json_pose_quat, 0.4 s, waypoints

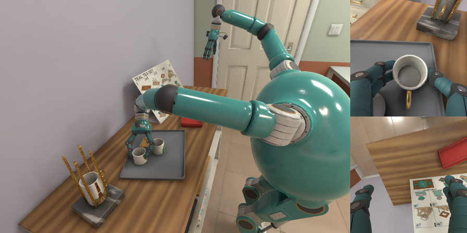R 494 -353 315, 14 0 -99, 0 100 0, 126, tips 0 -75 146, 12 74 147, -12 74 147. L 538 348 48, -34 65 -69, 90 44 -2, 52, tips 0 38 145, 12 -30 146, -12 -32 146. Base. Camera 102 743 574, 45 -72 -53, -86 -50 -5
{"right": {"position": [0.494, -0.353, 0.315], "rotation": [0.070, -0.002, 0.998, -0.001], "gripper": 0.126, "thumb": [0.000, -0.075, 0.146], "index": [0.012, 0.074, 0.147], "middle": [-0.012, 0.074, 0.147]}, "left": {"position": [0.538, 0.348, 0.048], "rotation": [0.341, -0.488, -0.778, -0.201], "gripper": 0.052, "thumb": [0.000, 0.038, 0.145], "index": [0.012, -0.030, 0.146], "middle": [-0.012, -0.032, 0.146]}, "base": [0.000, 0.000, 0.000]}

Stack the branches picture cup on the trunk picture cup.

{"right": {"position": [0.494, -0.353, 0.314]}, "left": {"position": [0.537, 0.360, 0.119], "rotation": [0.343, -0.482, -0.779, -0.208], "gripper": 0.037, "thumb": [0.000, 0.029, 0.144], "index": [0.012, -0.023, 0.145], "middle": [-0.012, -0.025, 0.145]}}
